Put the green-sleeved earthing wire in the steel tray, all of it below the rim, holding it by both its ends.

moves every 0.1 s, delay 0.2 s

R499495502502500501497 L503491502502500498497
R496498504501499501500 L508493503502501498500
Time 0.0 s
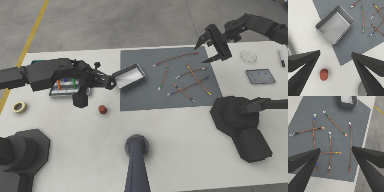C562 R561621368452586514463465586066 L463629333538588530591471470066

R492503508499497501492 L517495504504502498492
R486511513497493501500 L534498507506504499500
R479516519495489502491 L551501510508506499491
R472521524493486502500 L565504512510508499500
R467524525491485502490 L572506515512510499490
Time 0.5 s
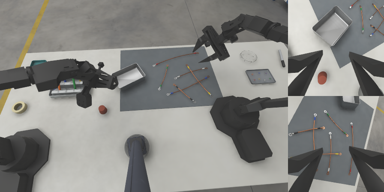C562 R560625370451587509460469586050 L468631335537587531591473467051

R465526525490483502500 L575508517513510499500
R466527524489482503493 L575509518513511500492
R466527523488480503500 L574510518514511500500
R466527522488480503500 L572512518515512500500
R466524520488479503500 L569513518515513500500
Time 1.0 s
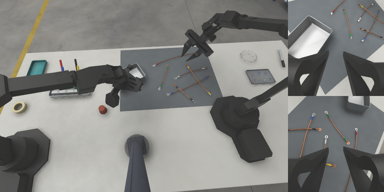C562 R549638378451586485442481579030 L494638341539584538586482452030

R469521517488479503500 L565513518515513500500
R474516514489481503500 L555510517514511499500
R480510511491485502500 L542505515511509499500
R486504508495489502500 L529499511508506498500
L519492507
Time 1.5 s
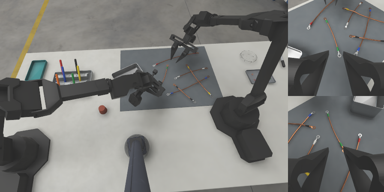C562 R538649384458580457423493563030 L517648348543578546578494437030

R494496504 L511488504504502497500
hold
R496494503502499501503
R492499501502500502500 L506491502501500496500
R485507499503502502500 L505499504499498495500
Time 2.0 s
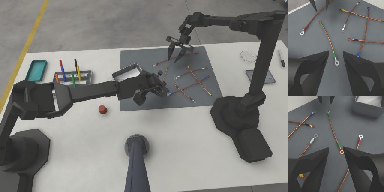C562 R536651385460577450419496559030 L521651350544576547575497434030

R481515496503503502500 L504508506497496494500
R480521491502503502497 L503515509497496494500
R484521491 L503517510498496495500
R490517494 L503516510
R494511498 L503510507
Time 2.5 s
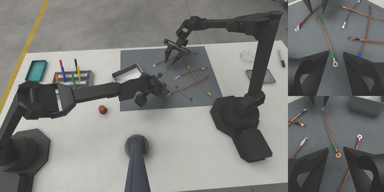C562 R532656384458578453421494561030 L522656350546576546577492436030

hold
R497503500501500501491 L503498504501500498491
hold
L503498503
hold
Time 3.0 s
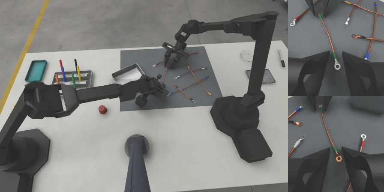C562 R531660382458577453421494561023 L522660352546576547578491438022

R494502501502500501477 L503498502500500498479
hold
R492502503
hold
hold
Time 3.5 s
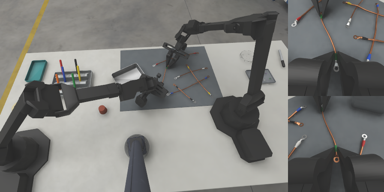C562 R531660382457577453422495562006 L522660353546575547578491438005

hold
R495486500 L503480499
R494470499503500500500 L501462499500501500500
R491450495503502499500 L494442502
R485431492504504500500 L488423506501501500500
R477426489505507500500 L478411514503501499500
R468430484506509499500 L464414520503501500500
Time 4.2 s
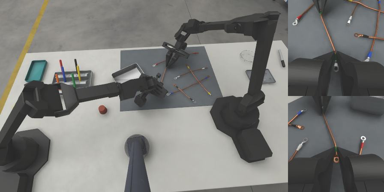C562 R531656381458577452422497563005 L520659352543578545578493438005

R456439479507511498500 L451426524503500502500
R447448476507512497500 L442438524503500503500
R438460476507514497500 L438452521503501504500
R432471477507514497500 L436464516503502505500
R429484480508514498500 L436481512503502505500
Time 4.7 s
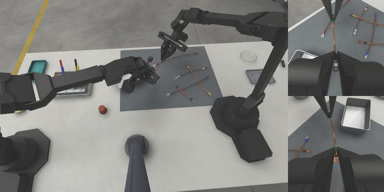C562 R520636374457581461432500574005 L506637357539581545577499436005

R430498483507513499500 L437496510503502504500
R439515488505510499500 L446508508503502503500
R450525493504507500500 L457515506
R465524498503505500500 L471514504
R477519501 L484509502504501498500
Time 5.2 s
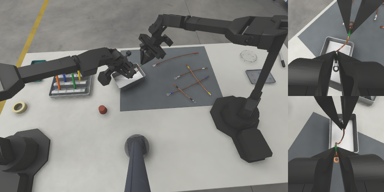C562 R495635365457586474448500585005 L481637362531584544574507433005

R486508502 L493499502
R490499502
hold
hold
R493497500 L501489503
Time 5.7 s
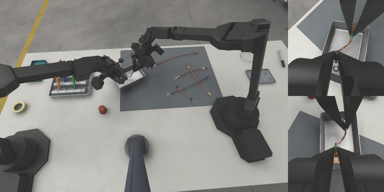C562 R487645364458588477452500587005 L473647362530584544573509433005

R492504500 L501496503
R492512499501499503500 L500504503
R494518497 L500511502
R495520496500499503500 L500517502
R495519496 L500516502
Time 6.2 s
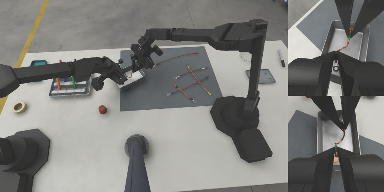C562 R486647364457587478452498588005 L473648362531583545573509433005

R496512497 L500510502
hold
R497498498500499501500
hold
hold
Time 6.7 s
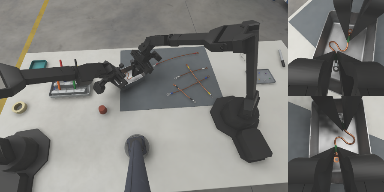C562 R485656364456587477452498588005 L473655361532583546573509433005

hold
R495493500501499502511 L501495503501500499511
hold
hold
R495492500
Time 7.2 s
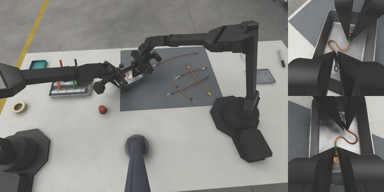C562 R486656363456587477451499587007 L473655361532583546573509433010

R496484500 L501487503
R496470499 L501474502
R497453499 L501456502
R497433499 L502434501
R500419498 L500418500
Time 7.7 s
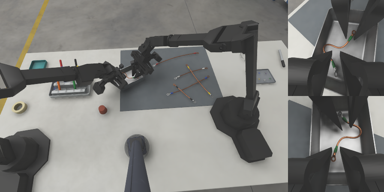C562 R486657363458587475451501587016 L472656361530584544573509432016

R508415494 L495415495
R517420490 L488421487
R526429486 L481430480
R533443484502500504540 L476442474503500496540
R537457484502501503540 L472458469503500497540
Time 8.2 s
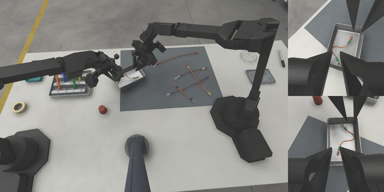C562 R489636360458587475451501587016 L469636358529585544573509433016

R532468489502502502540 L476469473503501498540
R521477494502501502537 L485478482502501498535
hold
R505487500501501503500
hold
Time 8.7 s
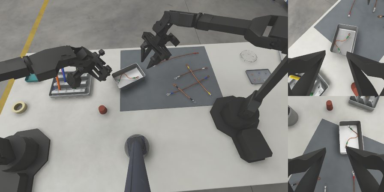C562 R501623355457587476450499587047 L460623349531584545574509433048

hold
hold
R500487501
hold
hold
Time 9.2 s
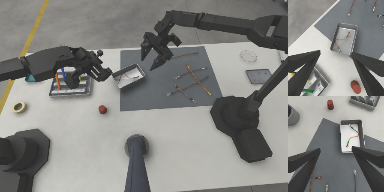C562 R502623354457587475451500587066 L460623348530584545574509433065

hold
hold
hold
hold
hold
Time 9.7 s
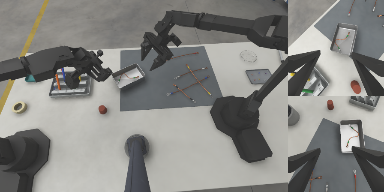C562 R502623354457587476451500587066 L460623348530584545574509433065

hold
hold
hold
hold
hold
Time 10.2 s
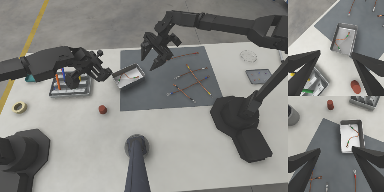C562 R502623354457587476451500587066 L460623348530584545574509433065

hold
hold
hold
hold
hold
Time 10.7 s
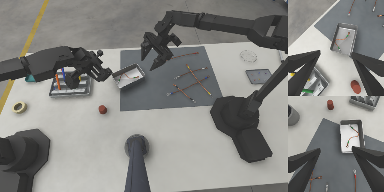C562 R502623354457587476451500587066 L459623348530584545574509433065

hold
hold
hold
hold
hold
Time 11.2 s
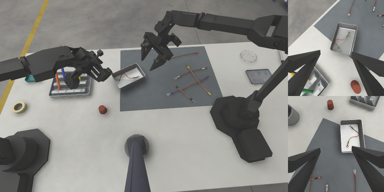C562 R502623354457587476451500587066 L459623348530584545574509433065

hold
hold
hold
hold
hold
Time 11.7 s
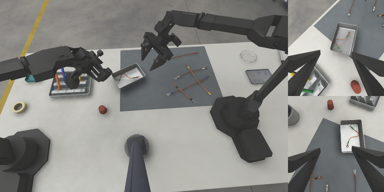C562 R502623354457587476451500587066 L459623348530584545574509433065

hold
hold
hold
hold
hold
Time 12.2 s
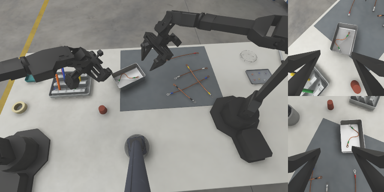C562 R502623354457587476451500587066 L459623348530584545574509433065

done
